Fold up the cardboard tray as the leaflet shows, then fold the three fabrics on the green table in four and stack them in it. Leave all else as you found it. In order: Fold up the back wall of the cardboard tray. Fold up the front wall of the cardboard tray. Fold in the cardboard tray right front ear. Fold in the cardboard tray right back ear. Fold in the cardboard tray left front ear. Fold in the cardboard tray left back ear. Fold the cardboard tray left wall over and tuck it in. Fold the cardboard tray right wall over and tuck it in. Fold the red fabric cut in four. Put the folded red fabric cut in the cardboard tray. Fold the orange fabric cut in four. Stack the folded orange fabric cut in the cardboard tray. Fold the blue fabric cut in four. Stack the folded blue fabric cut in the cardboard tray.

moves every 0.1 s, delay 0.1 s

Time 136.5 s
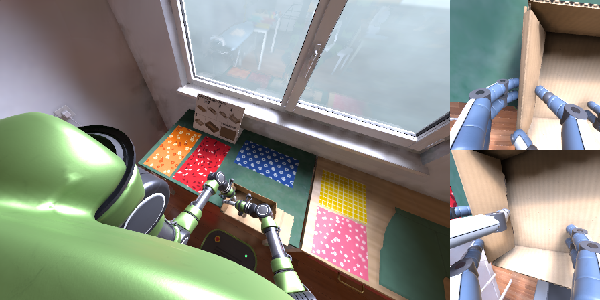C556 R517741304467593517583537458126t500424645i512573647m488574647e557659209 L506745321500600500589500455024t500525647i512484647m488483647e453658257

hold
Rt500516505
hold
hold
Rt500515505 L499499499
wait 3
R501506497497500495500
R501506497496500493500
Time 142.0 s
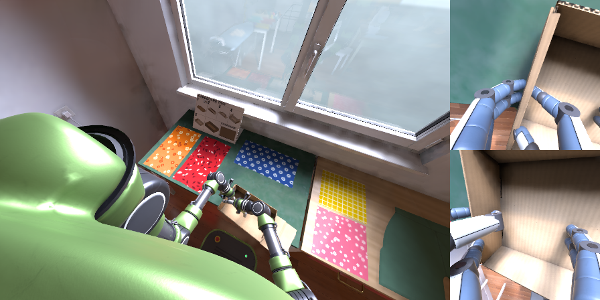C556 R517740304477597512586526456126t500423645i512573647m488573647e557659211 L505745322500600500589500454005t500514646i512494643m488490644e453658258

R497511499
R497509499t500500499
R499501498t500500499
R500492498t500501500
R501485498m500502499
R500482499m500501500 L500500499501499500500
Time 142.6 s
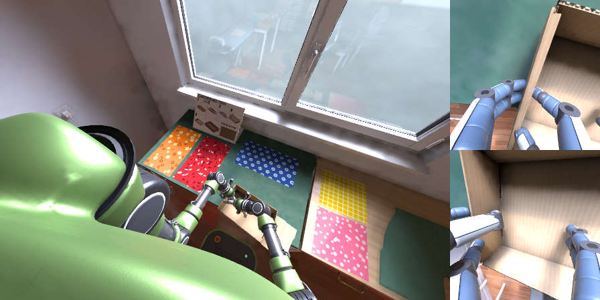C556 R518738303480597510587523455126t500426646i512573647m488575646e558659209 L505745321500600499589500454004t500514646i512495643m488492643e454658257

R500486500m500499500 L501500499501497500500m500516492
L501499499501494500500i500509495m500514493
L501499500500492500500t500488495
R500499500 L500499500500491500500
L500499500500490500500
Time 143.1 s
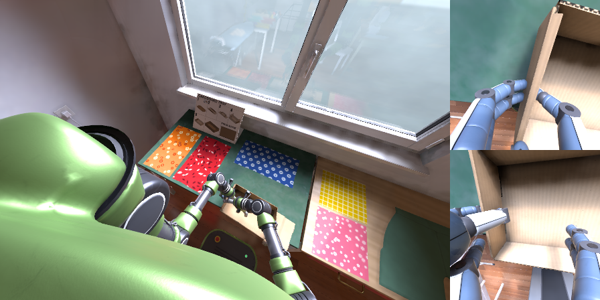C556 R518735303481598510587521456126t500425645i512573647m488573646e558659209 L506745321500600500592500461004t500515646i512495642m488493643e453658256

L500499500500491500500
hold
L500499499501497500500
hold
hold
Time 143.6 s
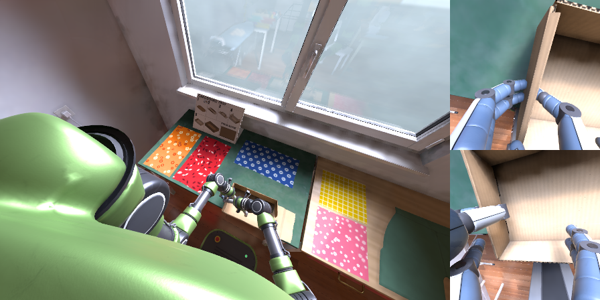C556 R518735303482598510587521456126t500425645i512573647m488574646e558659209 L506745321500600500595500469004t500516646i512495642m488494643e452658255

hold
R504502499499500498500
R507504498498500497500
R507506498
R504507498499500498500
R502508498
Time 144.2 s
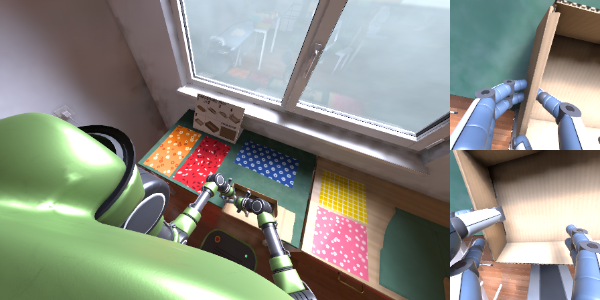C556 R520736303484598508588518455126t500425645i512573647m488574646e557659210 L506745321500600500595500469004t500516646i512495642m488494643e452658255

R500508499
R500509499t500501501
R500510498t500503502 L500500500
R501511498 L500501500
R501511498t500507503
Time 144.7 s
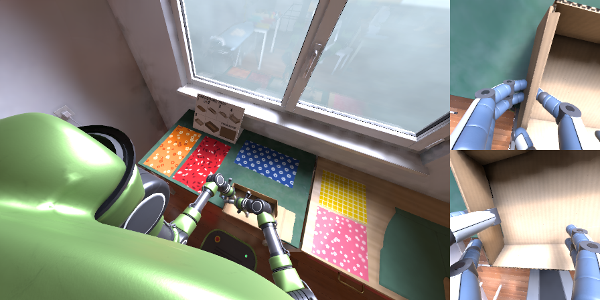C556 R520739303483598509587519455126t500419643i512573647m488574646e557659210 L506745321500600500595500469004t500516646i512495642m488494643e452658255

R500512497t500509504 L499501499
R501513497t500511505 L499502499
R501514497t500514506 L499503499
R501514497t500516507
R502513497t500519508 L500503499
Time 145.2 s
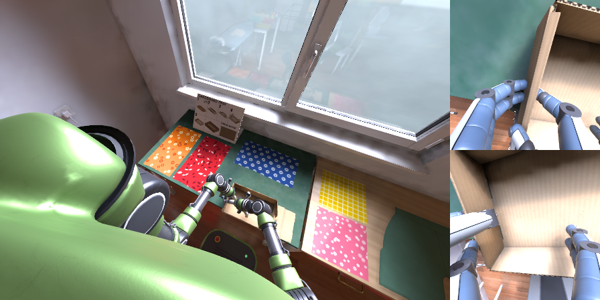C556 R519741304482598510587521456126t500415641i512573647m488574646e557659212 L506746322501600500595500469004t500516646i512496642m488494642e453658255

Rt500521509
R503509496t500523509
Rt500525510
Rt500527510
Rt500528510
R502504496t500530510
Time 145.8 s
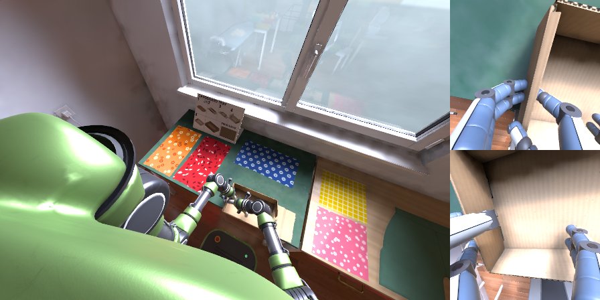C556 R519742305481598510587522456126t500417641i512573647m488574646e558659212 L506746322501600500595500469004t500516646i512496642m488494642e453658256

R498495498t500531511
R497486499t500530510
R498481499t500526508
R503481497
R508486494t500512502 Lm500510494
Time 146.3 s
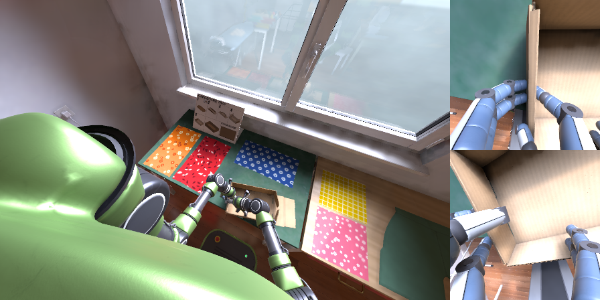C556 R518735304484598508588518455115t500441651i512573647m488574646e557659211 L506746321501600500595499469004t500518646i512496642m488498641e452658255

R509495493t500506501 Lm500512493
R507503495t500499499 L497503500500500501500m500513492
R503505497t500493498m500501500 Lm500514491
Rt500489497m500502500
Rt500488497
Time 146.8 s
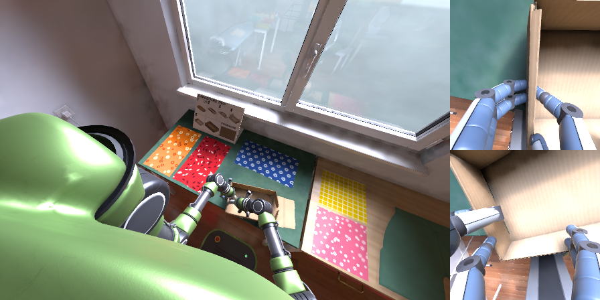C556 R520735303484598508588518455117t500440650i512573647m488574647e557659209 L506746322501600500595499469004t500518646i512496642m488498641e452658255

Rt500486496
R499501500t500486495
Rt500487495
hold
Rt500499500
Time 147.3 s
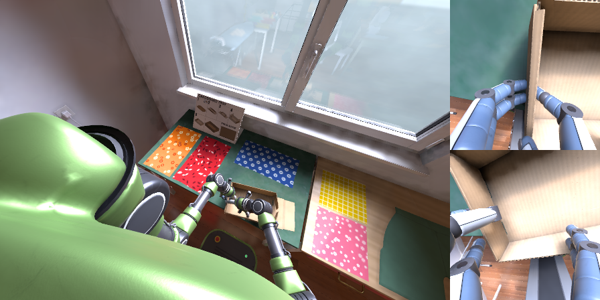C556 R521736303485598508588517455126t500423645i512573647m488575647e558659209 L506746322501600500595499469004t500517646i512496642m488498641e453658255

R500501499
R500504499t500502501
R500506499
R500508500t500501500
R500508500
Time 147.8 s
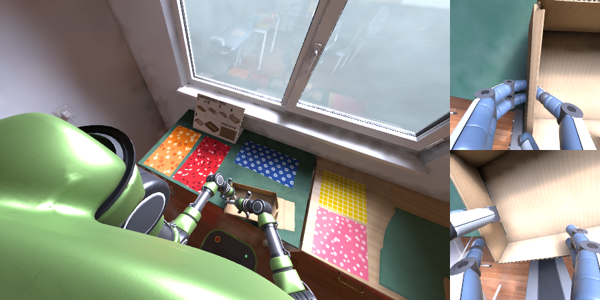C556 R520738303484598508588518455126t500423645i512573647m488575647e557659210 L506746322501600500595499469004t500517646i512496642m488498641e453658255

R501509499
R501508499
Rt500504502
Rt500506503
Rt500508504
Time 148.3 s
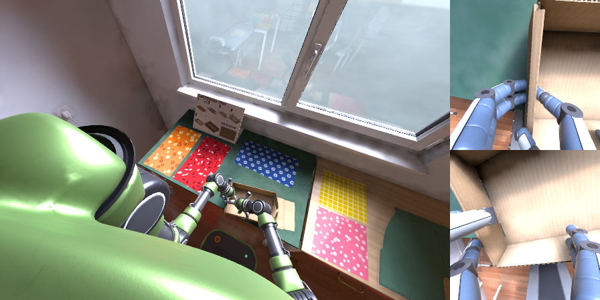C556 R520739303483598509588519455126t500420644i512573647m488575647e557659210 L506746322501600500595499469004t500517646i512496642m488498641e453658256

Rt500509504
Rt500510504
Rt500510504
R499499500t500511504
R497495501
R497489500t500511504
R500486499t500510504
R506488496t500507503
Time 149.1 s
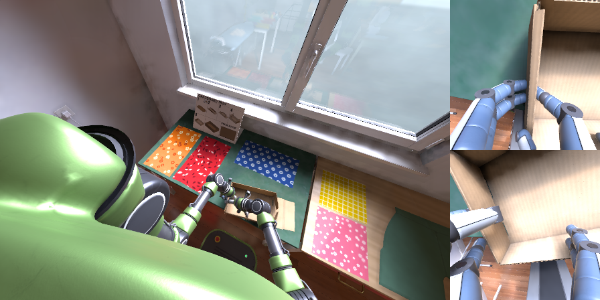C556 R519736303484598508588518455126t500430647i512573647m488575647e558659210 L506746322501600500595499469004t500517646i512496642m488498641e453658255

R509493495t500503501
R508499495t500496499
R505502497t500493497
Rt500493497
R501502499t500495498
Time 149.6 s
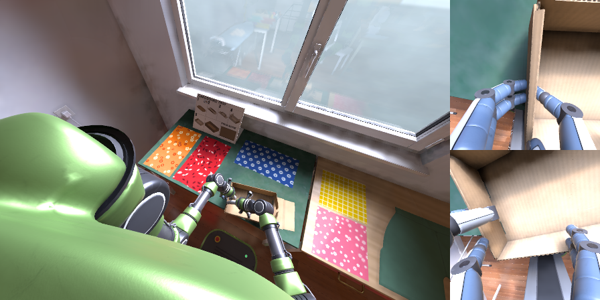C556 R522735302485598508588517455126t500427646i512573647m488575647e558659208 L506746322501600500595499469004t500517646i512496642m488498641e453658255

hold
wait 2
R500503500
R500505500
R500507500
R500508500
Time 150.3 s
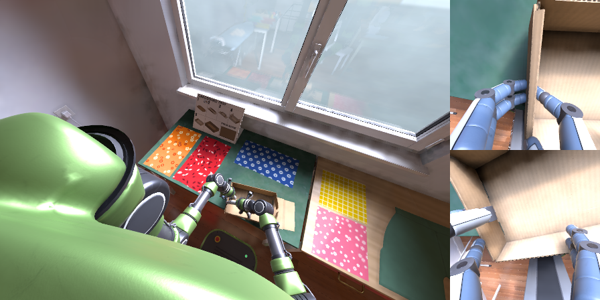C556 R522737302485599508588517455126t500425645i512573647m488575647e557659209 L506746322501600500595499469004t500517646i512496642m488498641e453658255

R500509499
R500510499
R499511499t500503501
R499512499t500504502
R499511499t500506503
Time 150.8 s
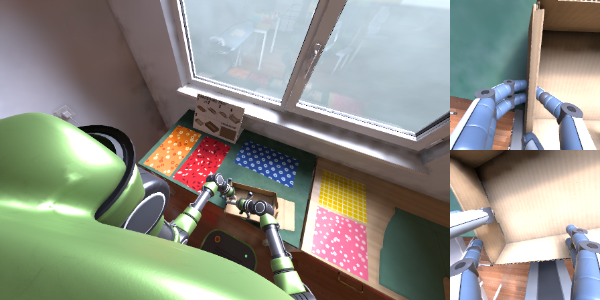C556 R522739303482598509587520455126t500420643i512573647m488575647e557659209 L506746322501600500595500469004t500517646i512496642m488498641e453658256

Rt500509504
Rt500511505m500499500
Rt500513506
Rt500514506
Rt500515507
R500502499t500517507
R497495501t500518507
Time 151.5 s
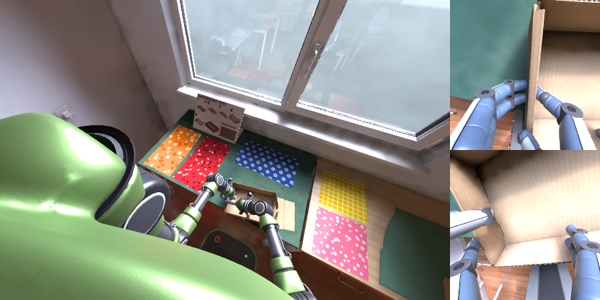C556 R522739303482598510587521456126t500419643i512573647m488573647e557659209 L506746322501600500595499469004t500517646i512496642m488498641e453658256

R496488501t500518507
R498482500t500517506
R501483499
R501488498t500507502
Rt500493498
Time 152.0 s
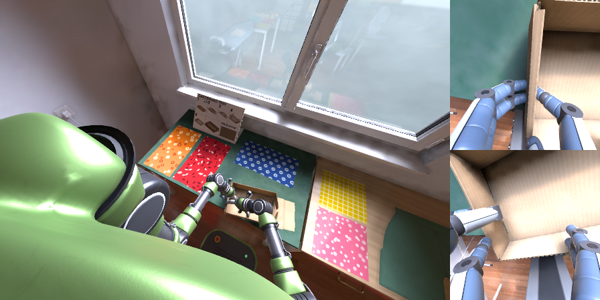C556 R521734303484598508588518455119t500437650i512573647m488573647e558659208 L506746322501600500595499469004t500517646i512496642m488498641e453658255

Rt500488496
hold
R500500500
Rt500497499
hold
